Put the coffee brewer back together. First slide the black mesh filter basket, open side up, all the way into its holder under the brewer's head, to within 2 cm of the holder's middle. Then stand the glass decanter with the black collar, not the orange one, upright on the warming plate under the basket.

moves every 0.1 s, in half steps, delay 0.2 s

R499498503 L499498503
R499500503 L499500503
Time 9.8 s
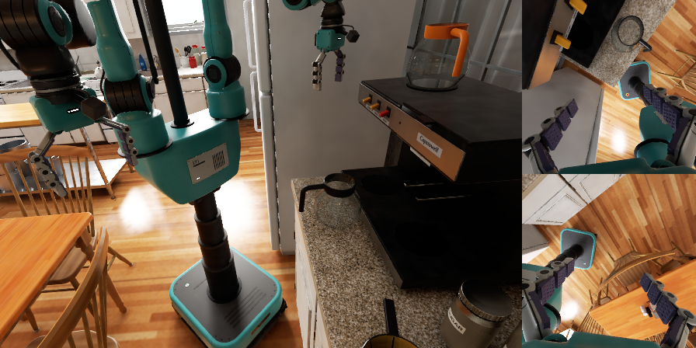C532 R421563357500600500432500427116e401459451 L552557470500600500432500427116e462459513

R499510503e501512497 L499510503e502512499
R499522503e499526498 L499522503e502526499
R499538503e499542498 L499538503e502542499
R499552503e500552496 L498552501e504552499
R499566503e501556491 L498566501e508556497
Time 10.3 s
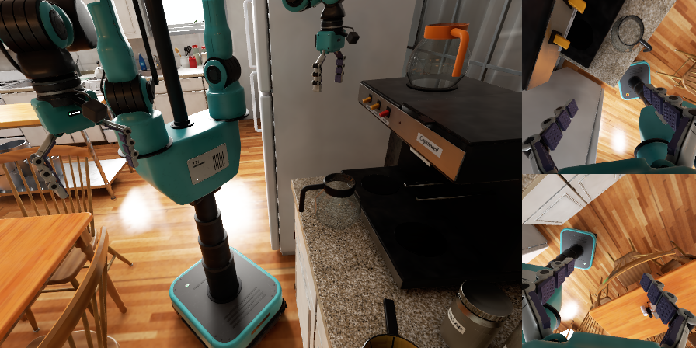C532 R421565357500600500432500427116e401460451 L552559470500600500432500427116e462460513

R498566501e501558491 L498566501e506558498
R498562501e502558493 L499562503e504558499
R498556501e501558497 L499556503e502558499
R499552503e500558500 L497552503e500558500
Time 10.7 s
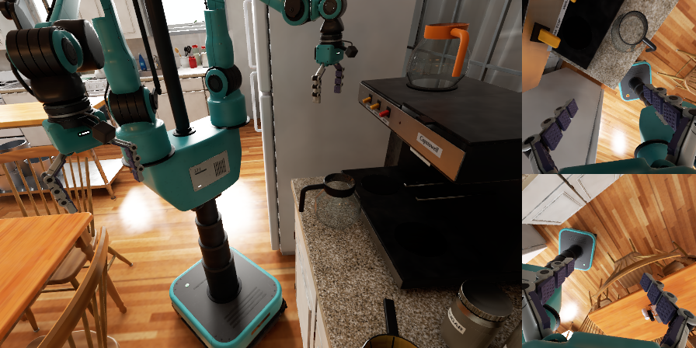C532 R421574357500600500432500427116e401468450 L552568470500600500432500427116e463468512

R499552503e500558500 L497552503e500558500
R499554503e500558500 L499554503e502558499
R499556503e499558498 L499556503e502558499
R499556503e499558498 L499556503e502558499
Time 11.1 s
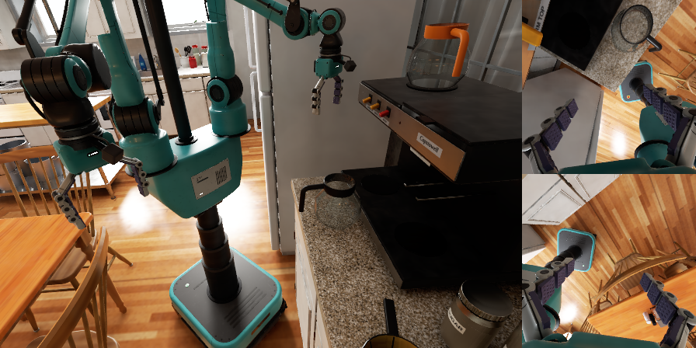C532 R421583357500600500432500427116e401477450 L552577470500600500432500427116e463477512

R499554503e500558500 L499554503e502558499
R499554503e500558500 L499554503e502558499
R498552501e500558500 L498554501e502558499
R498554501e501558497 L498556501e502558499
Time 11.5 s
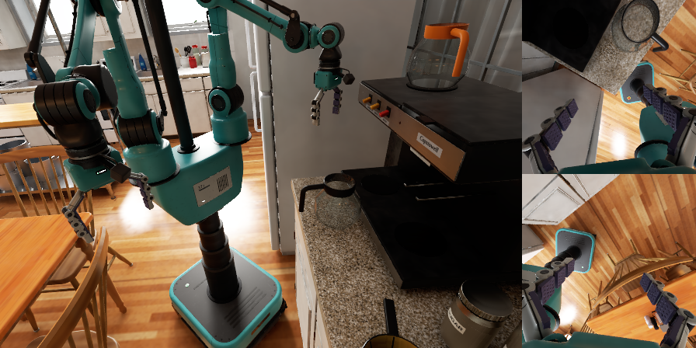C532 R421593357500600500432500427116e401486450 L552586470500600500432500427116e463486512

R498554501e499558498 L498554501e502558499
R499550503e499558503 L499548503e498558501
R499538503e498554507 L499536503e496554501
R499522503e498538507 L499522503
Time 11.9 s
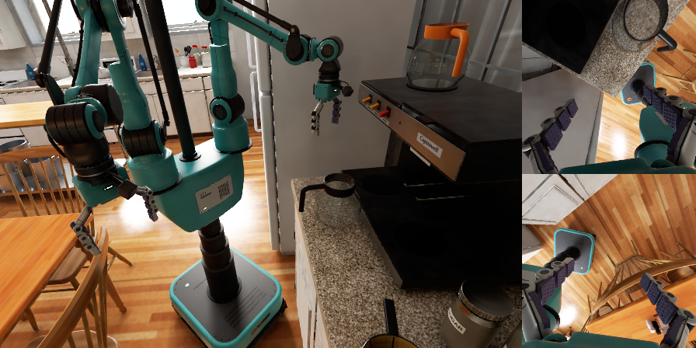C532 R421601357500600500432500427116e401495450 L552595470500600500432500427116e463495512

hold
hold
hold
hold
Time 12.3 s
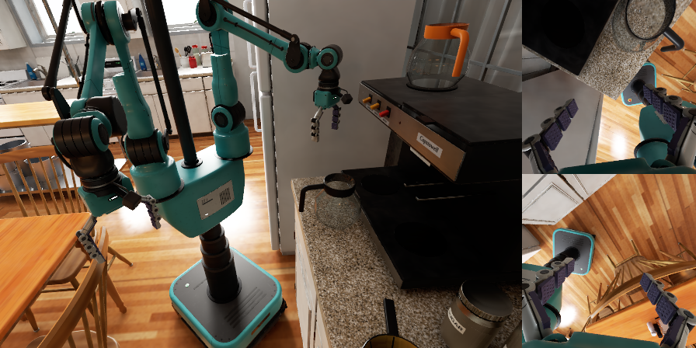C532 R421606357500600500432500427116e401502451 L552600470500600500432500427116e462502513

R525502499499506498494
R556506495497512499484
R593510492497520497500
R619512488496526495476
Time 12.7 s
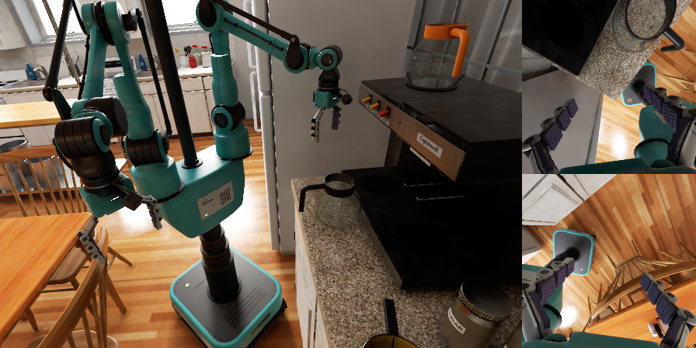C532 R423607357500600500431500428116e401502451 L552600470500600500432500427116e462502513

R636514486496530495500
R642514486494532496491
R644514486494532496500
R646514485493532494492
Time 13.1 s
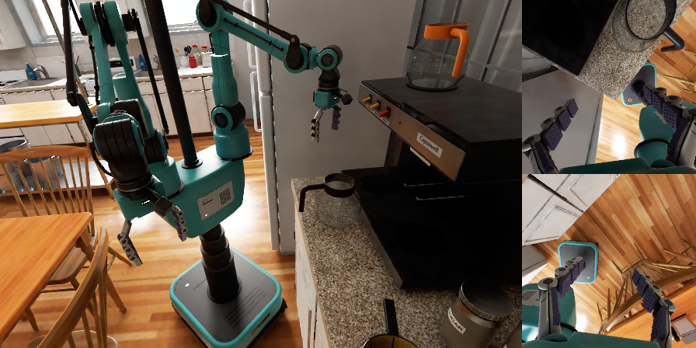C532 R441609355501600498422500438088e402502445 L552600470500600500432500427116e462502513

R646514485493532494500
R646514485493532494494
R646512485494532496500
R646512485494532496494
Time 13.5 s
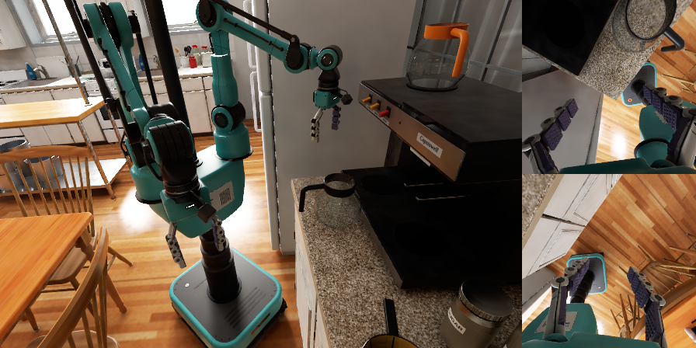C532 R463612352502600494412499452071e409503436 L552600470500600500432500427116e462502513

R646514485494532496500
R646514485494532496496
R644514486494532496500
R644514486494532496497
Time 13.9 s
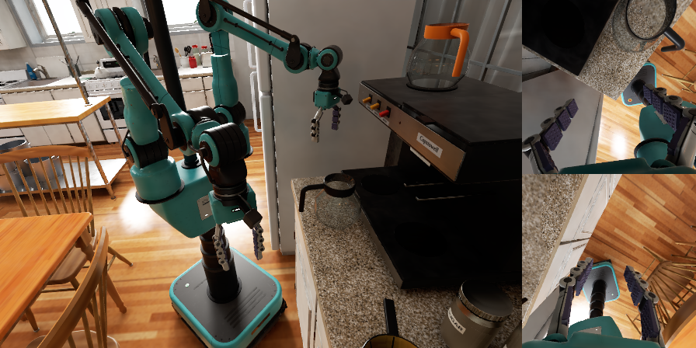C532 R486614350502600491405499468059e419506427 L552600470500600500432500427116e462502513

R644514486494532496500
R643514484492532496500
R643512484492532496500
R644512486493532498500
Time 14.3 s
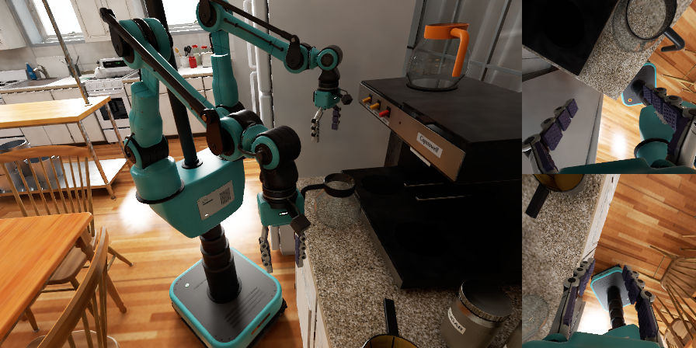C532 R508616347501599488401499485054e432512420 L552600470500600500432500427116e462502513

R642514486493532498500
R639516485493532498500
R638520486493530498500
R633522485493530498500
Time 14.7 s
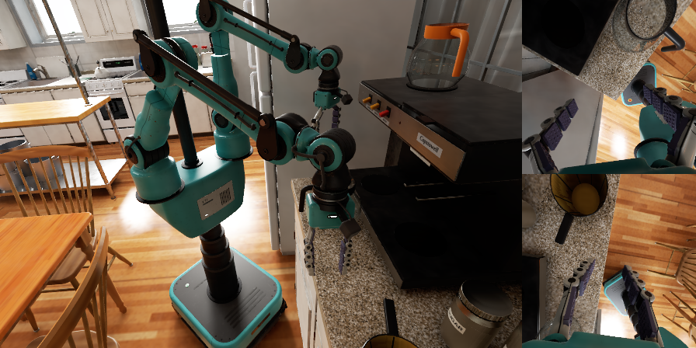C532 R531619345499599484400499503054e447523414 L552600470500600500432500427116e462502513

R629528487493528498500
R620534486493526498500
R594542489496520500500
R564544494497514499500
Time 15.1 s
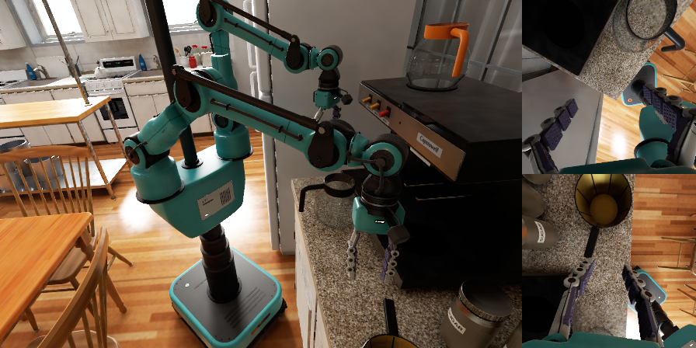C532 R552623342496598481402499519054e463540410 L552601470500600500432500427116e462502513

R533534496497508499500
hold
hold
hold
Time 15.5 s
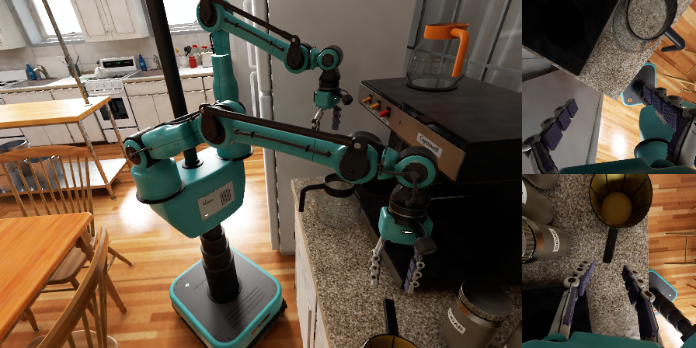C532 R563629341494598480404499527054e473559407 L552601470500600500432500427116e462502513

hold
hold
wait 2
R494494500
hold
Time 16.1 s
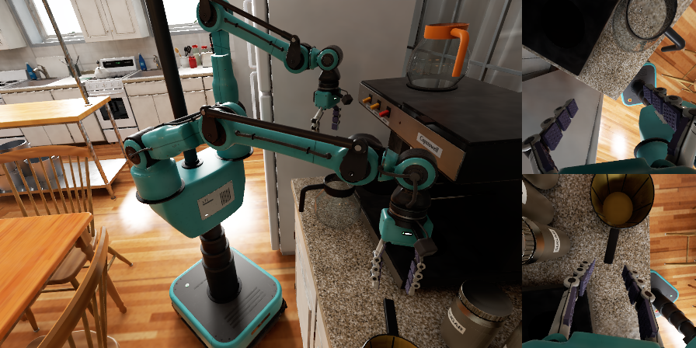C532 R563630341494598480404500527054e474560407 L552601470500600500432500427116e462502513

R494494500
hold
hold
hold
